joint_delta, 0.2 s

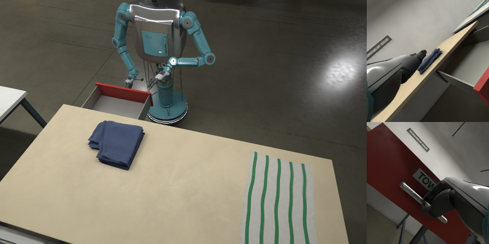R joints -3 30 -59 71 74 67 -37, 341 -221 697, 78 -1 -63, 63 0 78, 2, tips 16 33 124, 22 50 125, 4 51 124. L joints 13 38 -54 128 156 54 -122, 414 89 888, 46 -16 -87, -82 29 -49, 30, tips 55 -104 74, 27 -144 97, 4 -153 102. Torso joints 338. Base. Camera 1451 548 1951, -59 -14 -80, -25 97 1

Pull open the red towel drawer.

R483506500513493513497498t504530487i497484492m501492495 L499501500501499500501499t500500500i500500500 B500500500
